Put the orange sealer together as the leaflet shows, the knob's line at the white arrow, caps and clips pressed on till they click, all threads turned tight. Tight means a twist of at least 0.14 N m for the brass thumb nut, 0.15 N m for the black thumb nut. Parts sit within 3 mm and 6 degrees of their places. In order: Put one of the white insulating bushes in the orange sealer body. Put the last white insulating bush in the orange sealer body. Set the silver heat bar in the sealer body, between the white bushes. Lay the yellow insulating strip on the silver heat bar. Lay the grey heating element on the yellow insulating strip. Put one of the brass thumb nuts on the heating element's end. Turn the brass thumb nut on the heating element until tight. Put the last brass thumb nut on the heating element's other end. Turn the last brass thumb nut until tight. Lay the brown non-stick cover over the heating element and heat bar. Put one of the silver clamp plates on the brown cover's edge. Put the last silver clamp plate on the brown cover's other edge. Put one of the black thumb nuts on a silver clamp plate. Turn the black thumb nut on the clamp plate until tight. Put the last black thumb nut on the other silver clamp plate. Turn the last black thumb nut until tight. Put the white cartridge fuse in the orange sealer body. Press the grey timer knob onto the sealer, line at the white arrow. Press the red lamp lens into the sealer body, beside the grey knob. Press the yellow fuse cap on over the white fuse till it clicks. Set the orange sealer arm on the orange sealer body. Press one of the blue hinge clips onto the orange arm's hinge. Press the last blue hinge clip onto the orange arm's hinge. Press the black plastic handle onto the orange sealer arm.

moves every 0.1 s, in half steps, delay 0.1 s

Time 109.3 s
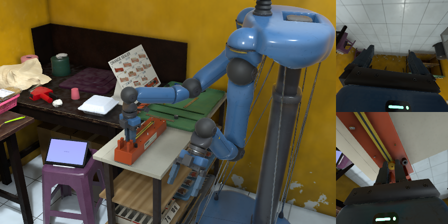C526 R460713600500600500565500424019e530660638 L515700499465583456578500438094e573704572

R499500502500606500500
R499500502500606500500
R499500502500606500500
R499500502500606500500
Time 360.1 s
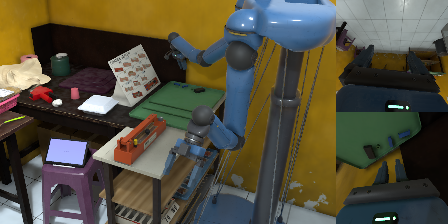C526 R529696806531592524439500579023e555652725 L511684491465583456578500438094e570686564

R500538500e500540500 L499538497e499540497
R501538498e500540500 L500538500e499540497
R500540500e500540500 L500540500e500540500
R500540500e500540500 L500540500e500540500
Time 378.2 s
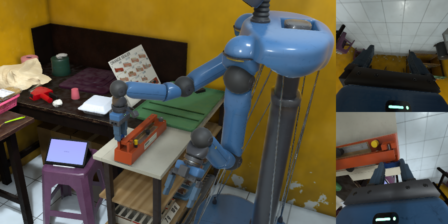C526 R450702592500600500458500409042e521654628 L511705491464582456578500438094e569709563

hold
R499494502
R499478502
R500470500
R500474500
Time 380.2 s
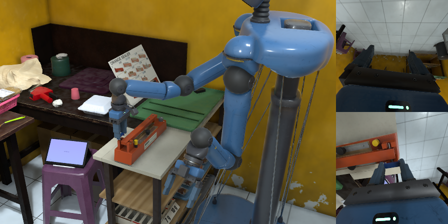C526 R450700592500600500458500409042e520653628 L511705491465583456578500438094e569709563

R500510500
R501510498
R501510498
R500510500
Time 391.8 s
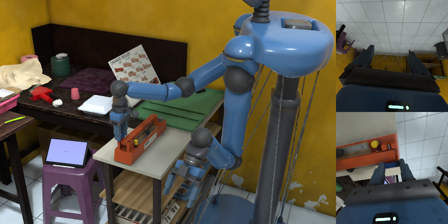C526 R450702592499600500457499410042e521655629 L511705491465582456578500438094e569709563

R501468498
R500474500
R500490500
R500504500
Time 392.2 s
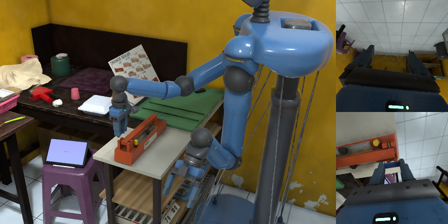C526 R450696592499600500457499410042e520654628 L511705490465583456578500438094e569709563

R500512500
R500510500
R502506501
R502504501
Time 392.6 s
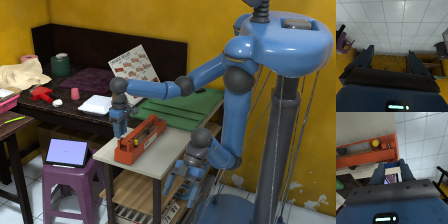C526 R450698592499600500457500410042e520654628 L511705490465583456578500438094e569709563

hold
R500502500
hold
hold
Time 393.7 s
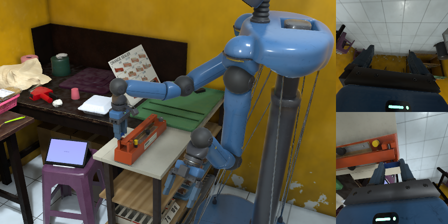C526 R450700592500600500458500409042e520653628 L511705490465583456578500438094e569709563

R502512501
R502510501
R500506500
hold
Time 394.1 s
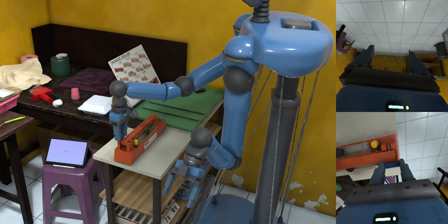C526 R450702592500600500458500409042e521654628 L511705490465583456578500438094e569709563

hold
R497498501
R497492503
R497492503
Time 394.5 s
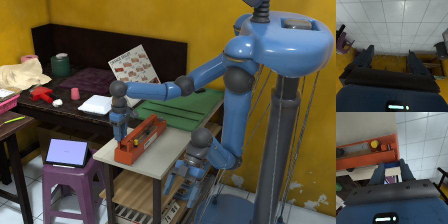C526 R450702592500600500458500409042e520654628 L511705490465583456578500438094e569709563

hold
hold
hold
R500504500
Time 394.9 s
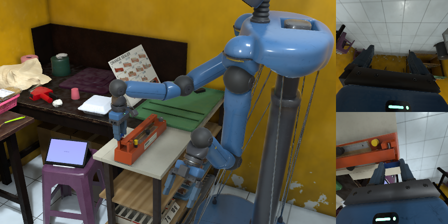C526 R449701593500600500458500409042e520653628 L511705490465583456578500438094e569709563

R500508500
R502510501499502502500
R502510501
R500506500500500500500
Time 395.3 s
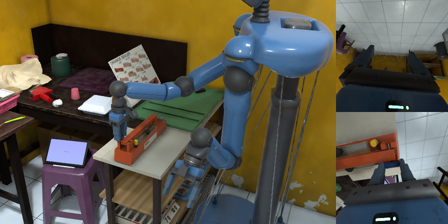C526 R450703593499600500457500410042e520655629 L511705490465583456578500438094e569709563

hold
hold
R500508500
R500514500
R499520502
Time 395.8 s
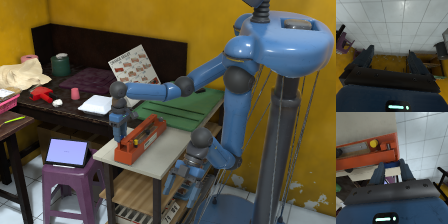C526 R450704592500600500457500410042e521655629 L511705490465583456578500438094e569709563

R499524502
hold
hold
R499514502
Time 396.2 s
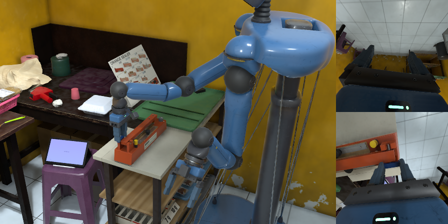C526 R450704592499600499457499410042e521654629 L511704491464582456578500438094e569709563

R499506502
R499498502
R499492502
hold
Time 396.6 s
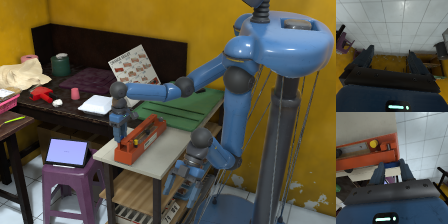C526 R450704592500600500458499409042e521655629 L511705490465583456578500438094e569709563

hold
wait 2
R499490502500500500510
R499490502500500500507
hold
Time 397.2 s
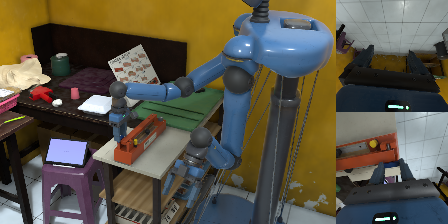C526 R450704592500600499458499409043e521655629 L510705490465583456578500438094e569709563

R502496501
hold
hold
hold
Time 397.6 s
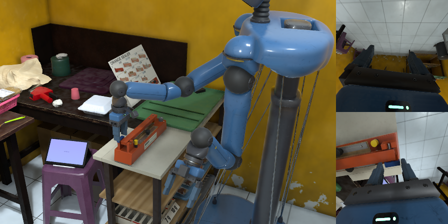C526 R450703593500600499457499410049e521655629 L511705491465583456578500438094e569709563

hold
hold
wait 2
R500484500
R500472500
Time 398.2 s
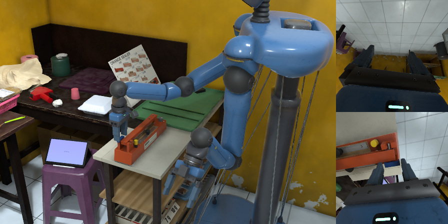C526 R450703593500600500457500409049e521655629 L511705490465583456578500438094e569709563

R500478500
hold
hold
hold
B499496500
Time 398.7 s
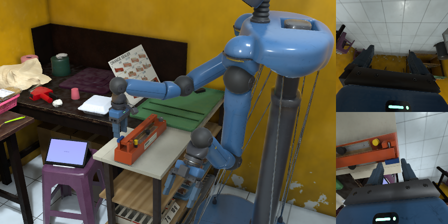C526 R450699593500600500457499409049e520654628 L511705490465583456578500438094e569709563

B497485500
B495470500
B493459500
B493456500
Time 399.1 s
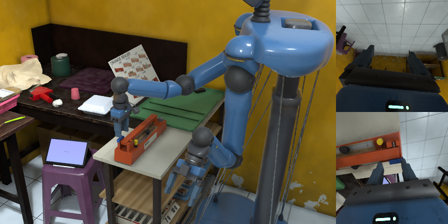C526 R452699597500600500458500409049e523654634 L513706495465583457578501438094e572709569

B493461500
B495472500
B498488500
hold
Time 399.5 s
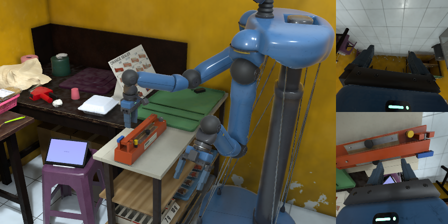C526 R460698616499600499457499410049e530654650 L521704514464582455578500438094e579709585

hold
hold
hold
hold
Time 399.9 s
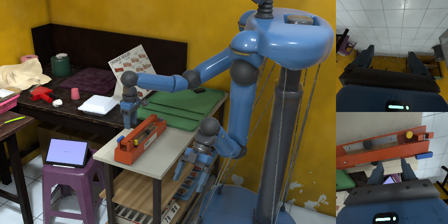C526 R459699614500600500458500409049e530654650 L520705512465583456578500438094e579709585

hold
hold
hold
hold
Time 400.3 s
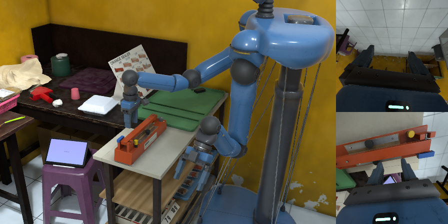C526 R460699615500600499457499410049e530654651 L521705513465583456578500438094e579709585

R493486523
R482476549
R472480575
R468492593
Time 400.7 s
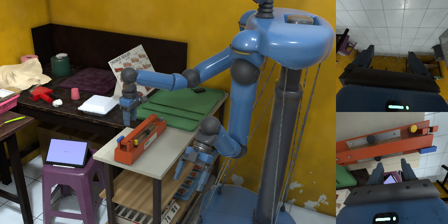C526 R458696620499600499457499410049e529654653 L521705512465583456578500438094e579709585

R467500603
R471502604
R477504606
R479506605500500500503
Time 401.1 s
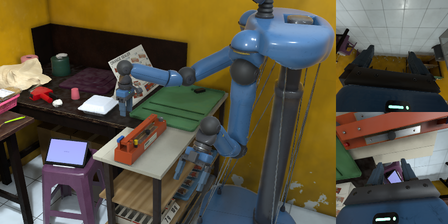C526 R451696642500600499458499409049e525655664 L520705513465583456578500438094e579709585

R483506606
R487506607
R491508606
R493508607
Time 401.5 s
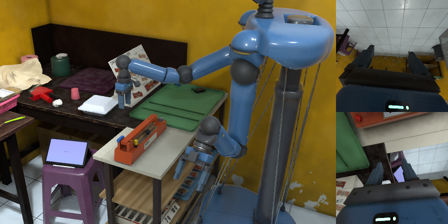C526 R447697665500600499458499409052e524658677 L521705513465583456578500438094e579709585

R497508608
R501508608
R508508607
R510508606
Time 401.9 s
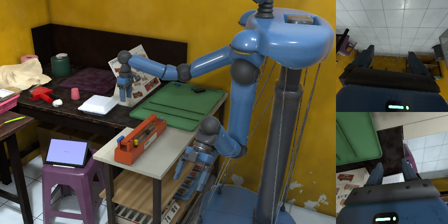C526 R446699689500600499458499409052e524660689 L521705513465583456578500438094e579709585

R515508605
R518508607
R521510605
R525510605
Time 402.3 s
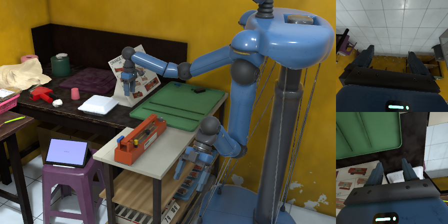C526 R449701713500600499458499409052e526662701 L521705513465583456578500438094e579709585

R530510602
R533508601
R537508600
R542508599
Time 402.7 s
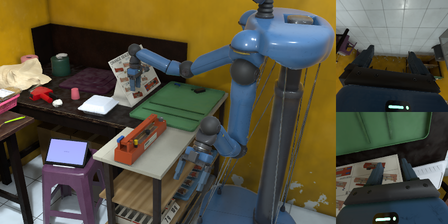C526 R456703736500600499458499409052e530663713 L521705513465583456578500438094e579709585

R545510596
R549512596502502501500
R552512594503508499500
R555510591503514497500
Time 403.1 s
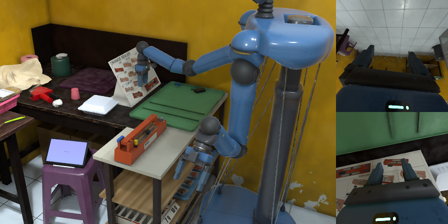C526 R466706758499600499457499410052e535665723 L521705513465583456578500438094e579709585

R560510588505524497500
R564512588508534496500
R569514585508546494500
R571514581511556493500
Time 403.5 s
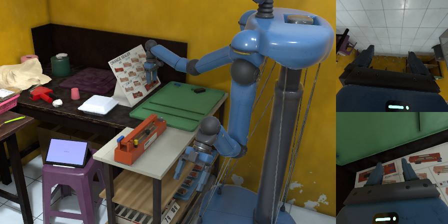C526 R479708778502600503442503419052e542667732 L521705513465583456578500438094e579709585

R572512578514564494500
R570512571518570495500
R565512561520574496500
R559512552521574498500
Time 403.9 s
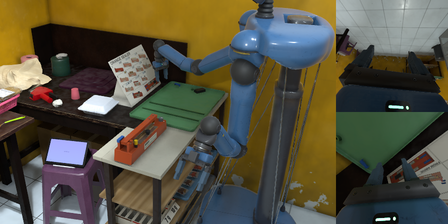C526 R495711795509599510411513456052e548669738 L521705513465583456578500438094e579709585

R552510546523572501500
R548510541525572502500
R543510535526570504500
R543508530525568506500
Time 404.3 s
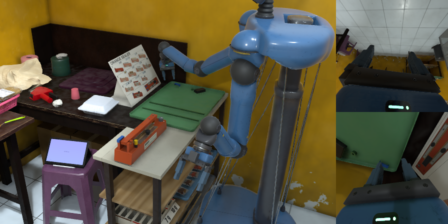C526 R507714806518597519402515514052e553672740 L521705513465583456578500438094e579709585

R536508524523560505500
R527508519522550505500
R519506514518538504500
R512506508511524504500
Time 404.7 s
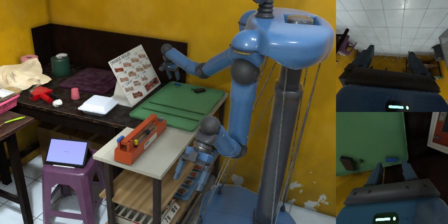C526 R515716812524593527419504558052e555675739 L521705513465583456578500438094e579709585

R505508504506512502500
R502510501
R500508500
R500508500
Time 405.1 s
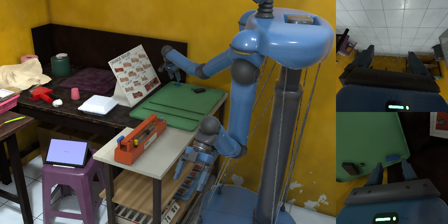C526 R516718813526592529426500568052e556676739 L521705513465583456578500438094e579709585

hold
R501504498
hold
hold
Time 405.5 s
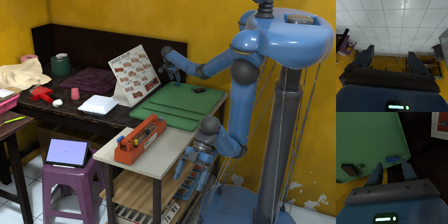C526 R516719813526592529426500567052e556676739 L521705513465583456578500438094e579709585

hold
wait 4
R503510505
R506520508
R506522508
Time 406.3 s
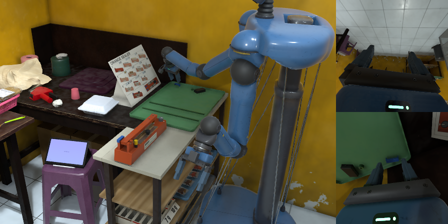C526 R516720813526592529426500567052e556676739 L521705513465583456578500438094e579709585

R506522506
R506522506
R506520506
R506518506
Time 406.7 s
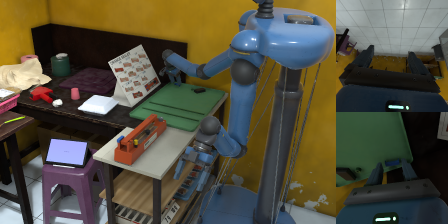C526 R518725815526592529426500567052e557676740 L521705513465583456578500438094e579709585

R504516506
R503510503
hold
hold
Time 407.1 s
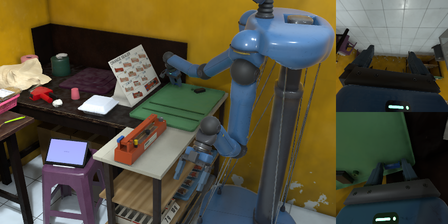C526 R519729816526592529426500567052e558676740 L521705513465583456578500438094e579709585

R500498500500500500460
R500500500500500500460
R500500500500500500460
hold
R500500500500500500460
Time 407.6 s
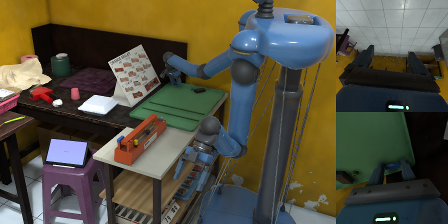C526 R519729816526592529426500567043e558676740 L521705513465583456578500438094e579709585

R500498500500500500490
R500498500500500500490
R500500500500500500490
R500500500
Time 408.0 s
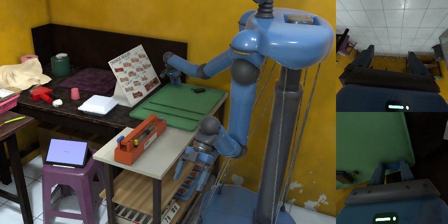C526 R519729816526592529426500567042e558676740 L521705513465583456578500438094e579709585

hold
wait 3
R492500491
R485500482
R482498477
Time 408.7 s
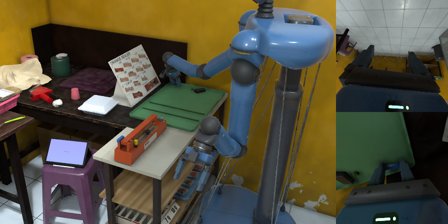C526 R518729815526592529426500567042e557676740 L521705513465582456578500438094e579709585

R481498479
R483500482
R486500485500500500510
R492498491
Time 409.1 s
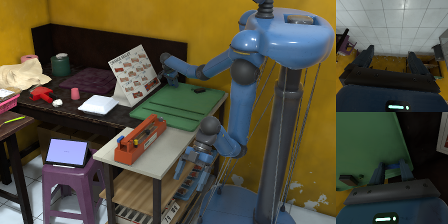C526 R514729810526592529426500567042e555677737 L521705513465583456578500438094e579709585

hold
hold
hold
hold
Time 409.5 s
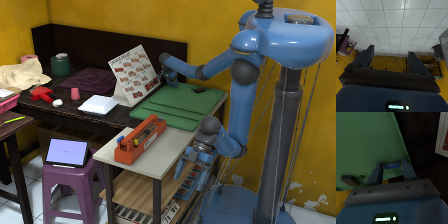C526 R513729810526592529426500567052e555677737 L521705513465583456578500438094e579709585

R500500500
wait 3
R500498500
R497488497
R494478492
R494478492
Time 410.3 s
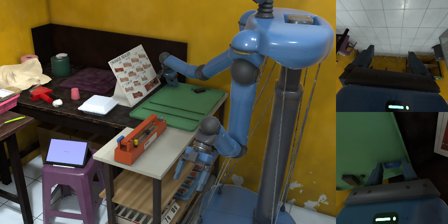C526 R513727809526592529426500567052e555677737 L521705513465583456578500438094e579709585

R496484494498496499500
R499488497490482499500
R500490500482466496474
R502488501477448495500
